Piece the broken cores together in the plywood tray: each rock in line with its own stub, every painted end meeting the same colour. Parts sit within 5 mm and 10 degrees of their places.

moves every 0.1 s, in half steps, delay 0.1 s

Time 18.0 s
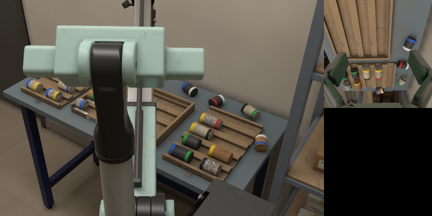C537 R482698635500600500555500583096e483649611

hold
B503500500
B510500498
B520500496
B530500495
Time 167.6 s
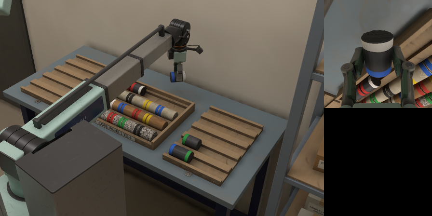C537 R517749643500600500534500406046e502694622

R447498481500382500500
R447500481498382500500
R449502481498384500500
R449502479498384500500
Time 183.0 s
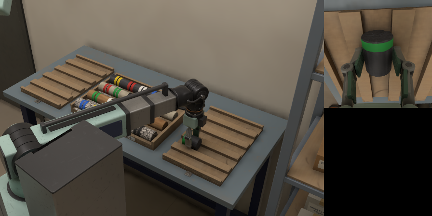C537 R530763553500600500556500583046e509705540

R487412568
R481436606
R475464637
R473484653500500500500
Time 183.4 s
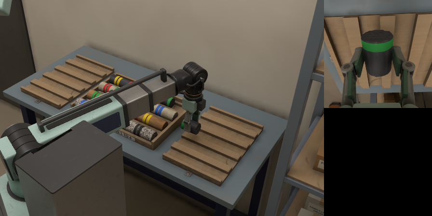C537 R528750565500600500556500583046e508695553

R472496659
R470504660
R472512656
R472520645
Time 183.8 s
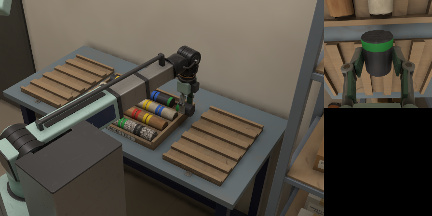C537 R524750590500600499556500583046e505695576

R478522618
R484520587
R491512550
hold
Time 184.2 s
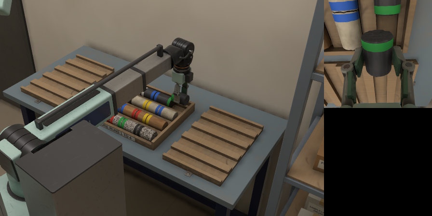C537 R520754610500600500556500583046e504698591

R497500508
hold
R500498500
hold
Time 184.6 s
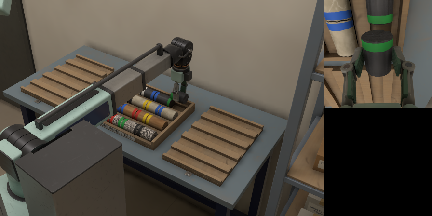C537 R520754611500600500556500583046e504698592

R500508500
R500524502
R500544502
R503560504
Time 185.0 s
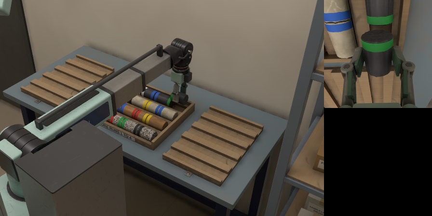C537 R520757611500600500556500583046e504701592

R501562506
R499552508
R497534507
hold
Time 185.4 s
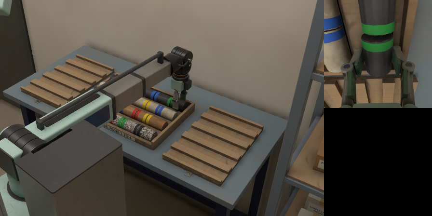C537 R520766613500600500556500583046e504709593

R498508500500500500510
R498502498500500500506
R497500496
R497500496
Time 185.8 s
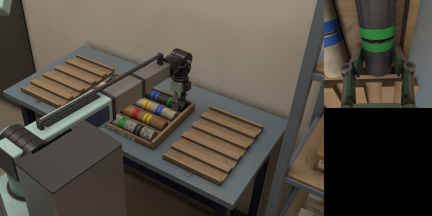C537 R520767612500600500556500583053e503710593

hold
hold
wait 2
R500474500
R502446500
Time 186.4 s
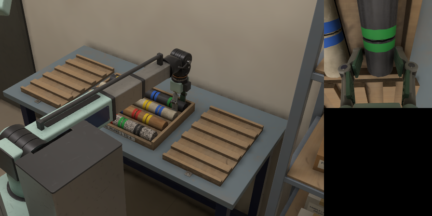C537 R520766612500600500556500583053e503710593

R513412492
R529396480
R561400457
R592414436500500500540
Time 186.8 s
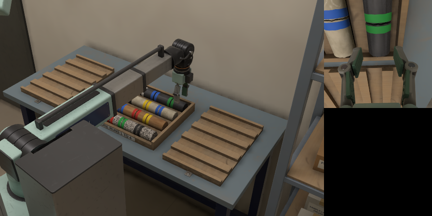C537 R524752610500600500556500583053e507697591

R620436418500500500540
R634450408500500500540
R640460405500500500540
R642462403500500500528
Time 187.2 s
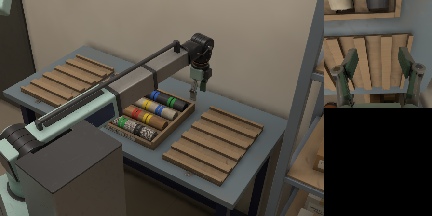C537 R544742596500600500556500583091e525688579

R640464405
R634466408
R610472424
R585478442
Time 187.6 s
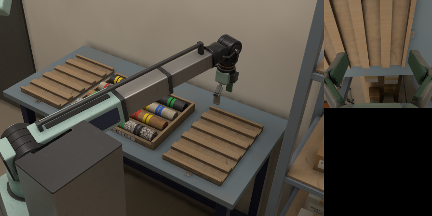C537 R566736581500600501556500583095e545683567

R550486465
hold
hold
hold
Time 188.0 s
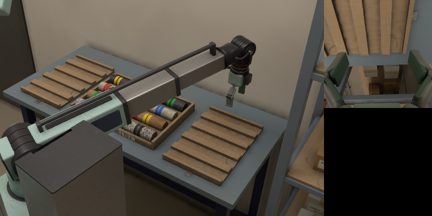C537 R572735577500600500556500583095e551681563

hold
hold
hold
R498502502
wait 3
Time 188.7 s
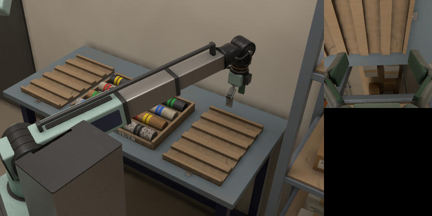C537 R572735577500600500556500583095e551682564

hold
hold
hold
hold
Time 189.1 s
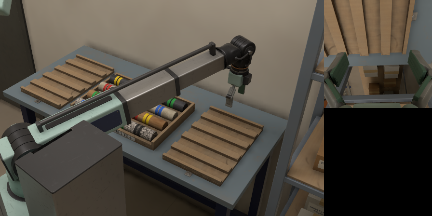C537 R572735577500600500556500583095e551682564

hold
hold
hold
hold
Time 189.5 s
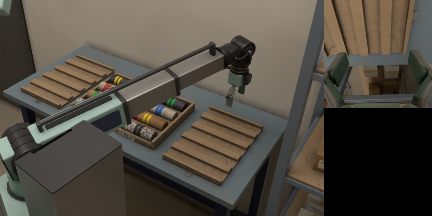C537 R572735577500600500556500583095e551682564

done
